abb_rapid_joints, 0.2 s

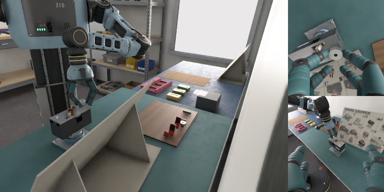R joints -32 50 59 127 -53 90 -137, 325 -302 352, 30 83 -48, 93 -37 -6, 112, tips 19 -66 131, 19 66 131, -19 66 131, -19 -66 131. L joints 58 21 -73 111 -128 100 169, 412 11 144, 20 -3 -98, 1 100 -3, 22, tips 19 18 132, 19 -19 132, -19 -17 131, -19 16 131. Torso joints 797. Base. Camera 1032 -160 460, -74 52 -42, 56 83 4
T_ROB_R: MoveAbsJ [-32.1,50.2,59.4,126.9,-53.3,90.0,-136.9], vmax, fine, tool0;
T_ROB_R: g_MoveTo 111.7;
T_ROB_R: Set_thumb [18.6,-65.8,131.2];
T_ROB_R: Set_index [18.6,65.7,131.2];
T_ROB_R: Set_middle [-18.6,65.7,131.2];
T_ROB_R: Set_ring [-18.6,-65.7,131.2];
T_ROB_L: MoveAbsJ [57.5,21.2,-72.8,110.8,-128.5,100.2,168.7], vmax, fine, tool0;
T_ROB_L: g_MoveTo 21.6;
T_ROB_L: Set_thumb [18.5,18.3,131.6];
T_ROB_L: Set_index [18.6,-19.5,131.9];
T_ROB_L: Set_middle [-18.6,-16.7,131.0];
T_ROB_L: Set_ring [-18.6,15.6,131.3];
Set_torso [797.5];
Set_base [0.0,0.0,0.0];

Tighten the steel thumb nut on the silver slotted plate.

T_ROB_L: MoveAbsJ [58.4,22.0,-73.3,110.9,-126.9,98.1,161.0], vmax, fine, tool0;
T_ROB_L: g_MoveTo 5.6;
T_ROB_L: Set_thumb [18.5,11.3,128.6];
T_ROB_L: Set_index [18.6,-7.5,126.9];
T_ROB_L: Set_middle [-18.6,-7.7,127.0];
T_ROB_L: Set_ring [-18.6,5.6,127.3];
